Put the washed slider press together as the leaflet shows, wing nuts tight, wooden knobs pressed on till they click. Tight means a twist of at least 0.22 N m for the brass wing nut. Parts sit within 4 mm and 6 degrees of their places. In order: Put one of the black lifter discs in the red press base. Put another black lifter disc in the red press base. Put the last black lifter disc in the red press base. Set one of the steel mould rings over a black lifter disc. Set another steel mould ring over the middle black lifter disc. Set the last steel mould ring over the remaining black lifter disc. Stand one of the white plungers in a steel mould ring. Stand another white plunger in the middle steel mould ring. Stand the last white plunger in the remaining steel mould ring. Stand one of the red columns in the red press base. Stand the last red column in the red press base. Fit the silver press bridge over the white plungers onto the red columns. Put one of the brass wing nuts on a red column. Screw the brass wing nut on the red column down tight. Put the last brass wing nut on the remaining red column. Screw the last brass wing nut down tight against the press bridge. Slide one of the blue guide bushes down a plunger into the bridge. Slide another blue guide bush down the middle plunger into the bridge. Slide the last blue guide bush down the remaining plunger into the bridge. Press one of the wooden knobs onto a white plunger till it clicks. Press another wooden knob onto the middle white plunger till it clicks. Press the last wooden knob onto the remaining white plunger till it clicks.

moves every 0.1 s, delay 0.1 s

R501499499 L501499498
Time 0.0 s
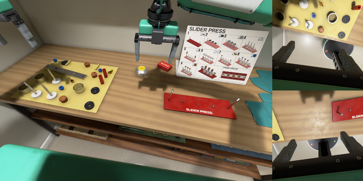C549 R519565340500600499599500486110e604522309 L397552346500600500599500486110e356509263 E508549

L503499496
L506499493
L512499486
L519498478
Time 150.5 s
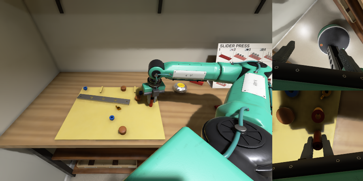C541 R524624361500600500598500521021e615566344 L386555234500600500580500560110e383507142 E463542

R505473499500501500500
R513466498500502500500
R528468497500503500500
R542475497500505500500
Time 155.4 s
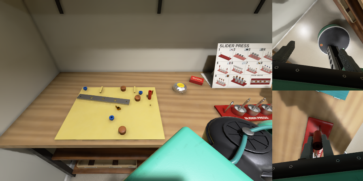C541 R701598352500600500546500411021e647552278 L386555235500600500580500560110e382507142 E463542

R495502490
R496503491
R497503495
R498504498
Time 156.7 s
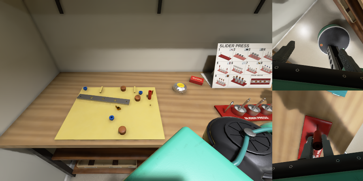C541 R700603349500600500546500411021e647553273 L386555235500600500580500560110e382507142 E463542

R500517499
R500525499e501515499
R500534499
R500531499
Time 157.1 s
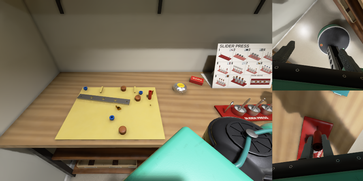C541 R700610349500600500546500411020e648557273 L386555235500600500580500560110e383507142 E463542

R499523499
R499515499
R499508499
R499504499
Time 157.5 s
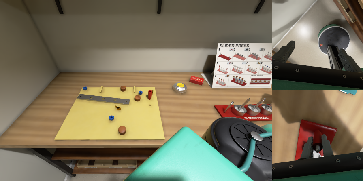C541 R700621349500600499546500411021e648561273 L386555235500600500580500560110e382507142 E463542

hold
R499499499501500500510
hold
hold
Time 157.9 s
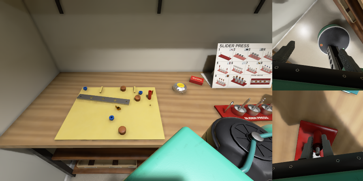C541 R700623349500600500546500411023e648562273 L386555235500600500580500560110e382507142 E463542

hold
R500498499
R500493499
R499485499
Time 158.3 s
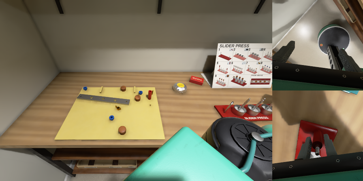C541 R700622349500600500546501411031e648562273 L386555235500600500580500560110e382507142 E463542

R496472499
R492460500e500485497
R482456501500498500500e500486494
R472458503500496500506
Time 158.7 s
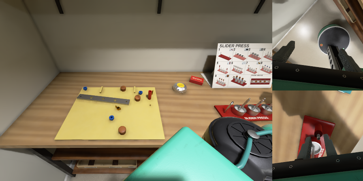C541 R697609349500600500546501411031e647557272 L386555235500600500580500560110e382507142 E463542

R461469505500494500500
R452481506500493500506
R447491508500492500500e499497489
R446497508500490501500e500502494
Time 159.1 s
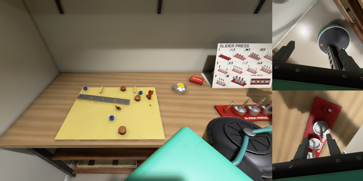C541 R679597352501600500554500416043e647552266 L386555235500600500580500560110e382507142 E463542

R445500508500489501500e500502496
R445500508500489501500e500501499
R445500507500488501500e500502503
R445500508500487501500e501504507
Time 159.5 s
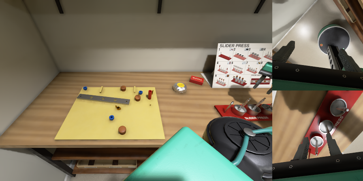C541 R656597356501600500567500426043e647551264 L386554235500600500580500560110e382507142 E463542

R445501508500487501500e501503511
R445501508500486501500e501502513
R445502507500486500500e500502518
R445502508500486500500e500501520
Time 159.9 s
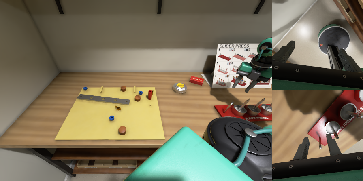C541 R632598359500600500581500441043e647553268 L386555235500600500580500561110e382507142 E463542

R446503508500486501500e499502525
R446503507500486501500e499503526
R446504507500486501500e498503529
R446503507500486501500e496502533
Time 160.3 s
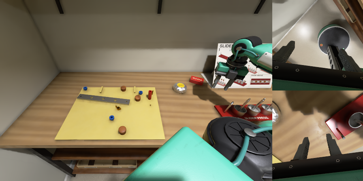C541 R608600363500600500591500460043e647553278 L386555235500600500580500560110e383507142 E463542

R446503507500486500500e495504536
R446503507500486500500e493505539
R447503508500486501500e490504541
R447503507500487501500e486504544
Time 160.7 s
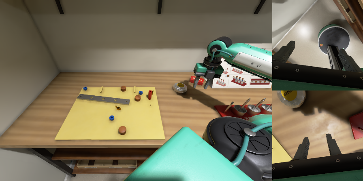C541 R585601367500600500598500480043e645555295 L386555235500600500580500560110e383507142 E463542

R447504506500488500500e483506546
R447504507500488500500
R447506507500488501500
R447507507500489501500
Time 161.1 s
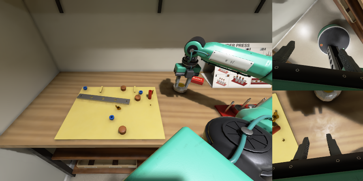C541 R561603370501600500600499499043e637556315 L386554235500600500580500560110e383507142 E463542

R447507507501490500500
R448508507501491500500
R451509506500492501500
R456510505500493501500e468507534
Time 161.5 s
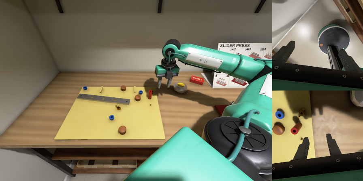C541 R538607374501600500599499514043e624561335 L386554235500600500580500560110e383507142 E463542

R466510504500495501500e474504525
R476511502501497501500
R487509501501499500500
R494505500
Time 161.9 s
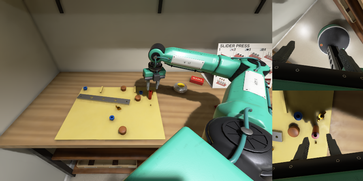C541 R525612376500600500598500520043e613564346 L386555234500600500580500560110e383507141 E463542

R498502499
hold
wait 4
R501499500
R502499500
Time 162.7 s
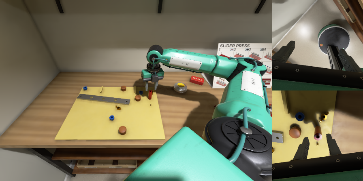C541 R524614376500600500598500520043e611565347 L386555234500600500580500560110e383507142 E463542

hold
hold
hold
R500506498
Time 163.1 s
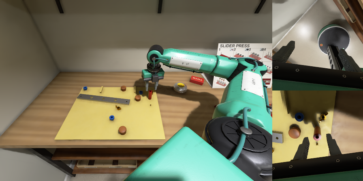C541 R524614376500600500598500520043e612565347 L386555234500600500580500560110e383507142 E463542

R500513497
R500519498
R500522498
R500517498
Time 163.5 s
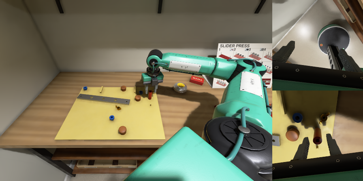C541 R524620376500600500598500520043e612566347 L386555234500600500580500560110e383507142 E463542

R500509499
hold
R500500499
R500499499500499500467
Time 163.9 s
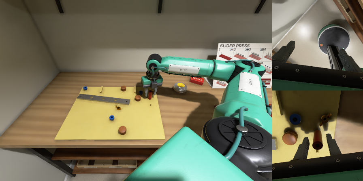C541 R524624376500600500598500520043e612567347 L386555234500600500580500560110e383507142 E463542

hold
R501500499
hold
hold
hold
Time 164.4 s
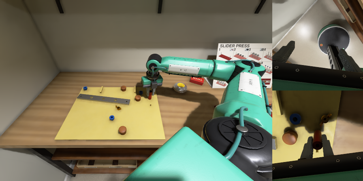C541 R524624376500600500598500521021e612567347 L386555234500600500580500560110e383507142 E463542

R501493499
R501485499
R504474498500501500500
R511466496
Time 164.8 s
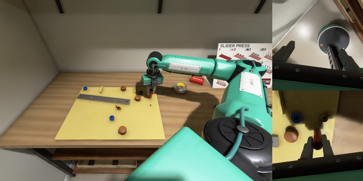C541 R524620375500600500598500521021e612566347 L386555234500600500580500560110e383507141 E463542

R525466492500502500500
R539472489500504500500
R547477487500505500500
R549480486500506500500
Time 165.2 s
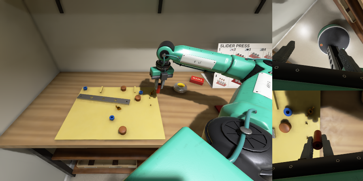C541 R537607372500600500599500517021e620562339 L386555234500600500580500560110e383507141 E463542

R550482486500507500500
R550484486499507500500
R550485486499508500500e526494454
R551487486500508499500e523498453
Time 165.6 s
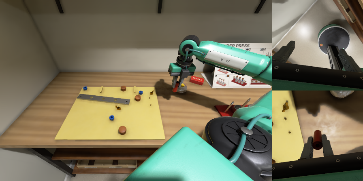C541 R559599366499600500600501506021e635557320 L386555235500600500580500560110e383507142 E463542

R552488486500508499500e521499451
R552490485500509499500
R552492485500509500500
R552493485500508500500
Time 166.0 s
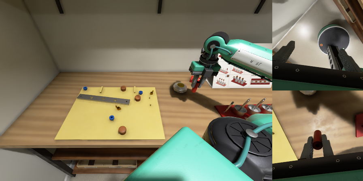C541 R581595360500600500600500493021e644556298 L386555235500600500580500560110e383507142 E463542

R552494485500508499500
R551497486500507499500e504489455
R548499487500506499500e501485460
R544499487500506500500e500493465
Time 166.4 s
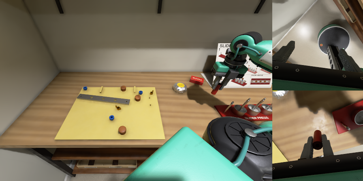C541 R604593354500600500598500482021e647553276 L386555235500600500580500560110e383507142 E463542

R537501489500504500500e500500472
R531504491500503499500e499501481
R522506494500502499500
R514507495
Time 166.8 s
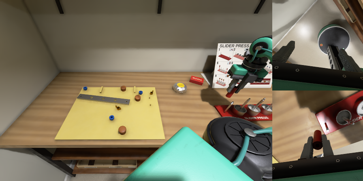C541 R619595350500600500597500476021e647552264 L386555235500600500580500560110e382507142 E463542

R508505497500501500500
R504502499
hold
R500500499
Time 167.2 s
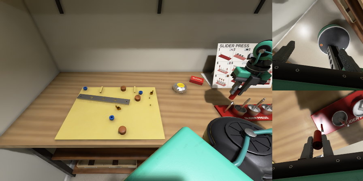C541 R622597349500600500597500475021e647552261 L386555235500600500580500560110e383507142 E463542

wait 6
R499499499
hold
hold
hold
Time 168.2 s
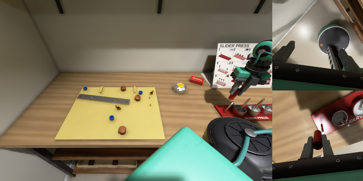C541 R622597349500600500597500475021e647552261 L386555235500600500580500560110e383507142 E463542

R505501495
R509503492
R508505493
R505505495
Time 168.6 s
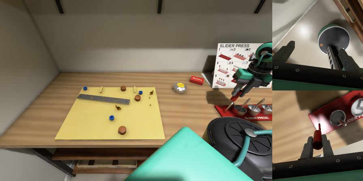C541 R624598347500600500597500475021e647552259 L386555235500600500580500560110e383507142 E463542

R503505497
R501505499
R500505500
R499505499
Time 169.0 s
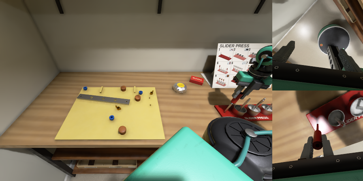C541 R625601347500600500597500475021e647553257 L386555235500600500580500560110e383507142 E463542

hold
R500500499
hold
hold
R500503499e500504502
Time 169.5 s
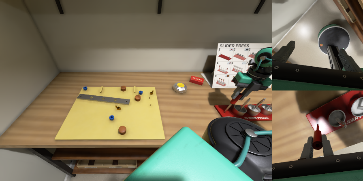C541 R625602347500600500597500475021e647553257 L386555235500600500580500560110e383507142 E463542

R500509499e500506501
R500518499e500505500
R500525499e500505500
R500529499e500505501
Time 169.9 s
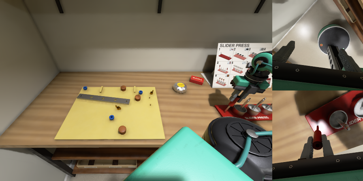C541 R625608346500600500597500475021e647555257 L386554235500600500580500560110e383507142 E463542

R500530499e500507502
R500524499e500506502
R500516499e500504501
R500509499e500502501
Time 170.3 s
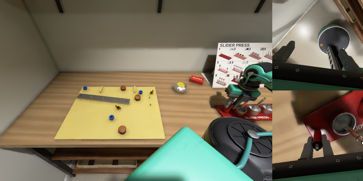C541 R625620346500600500597500475021e647557257 L386554235500600500580500560110e383507142 E463542

R500505499e500501501
Re500502501
R500500499500500500510
hold
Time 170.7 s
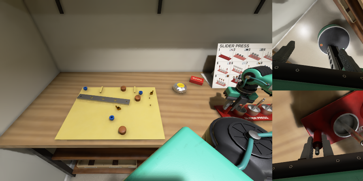C541 R625623346500600500597500475021e647559257 L386555235500600500580500561110e383507142 E463542

hold
hold
R499498499
R499492499
R499485500
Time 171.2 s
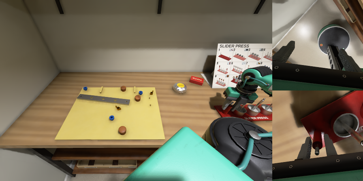C541 R625623346500600500597500475031e647559257 L386555235500600500580500560110e382507142 E463542

R498472500
R495461500e500493500
R488462500500502500500e500494504
R479469502500503500509e501495509
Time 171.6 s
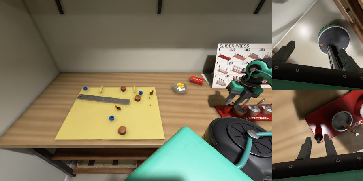C541 R624612346500600500597500475031e647556257 L386555235500600500580500560110e382507142 E463542

R466482505500505500500
R454493507500507500516
R448499508500509500500
R446501508500511501503e500499538
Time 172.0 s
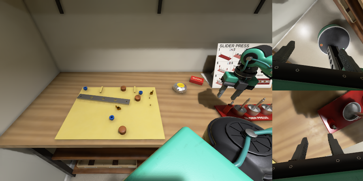C541 R610603349500600500595500468057e647553265 L386555235500600500580500560110e382507142 E463542

R445502507500512501500e499503542
R446501507500512501500
R446501507500513501500
R446501507500514501500
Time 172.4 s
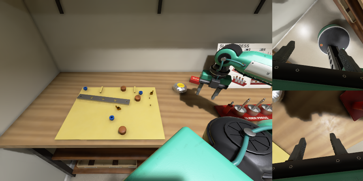C541 R586604352501600500587499452060e647553283 L386555235500600500580500560110e383507142 E463542

R446501507500515501500
R446501507500515501500
R446501507500516501500
R446501507500516501500
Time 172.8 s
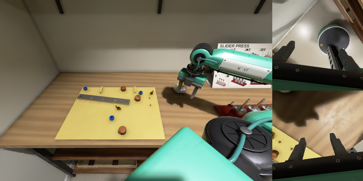C541 R562604356501600500575499433060e640554308 L386555235500600500580500560110e383507142 E463542

R447501506500516501500
R447500507500516501500
R446501507500516500500
R446501506500516500500
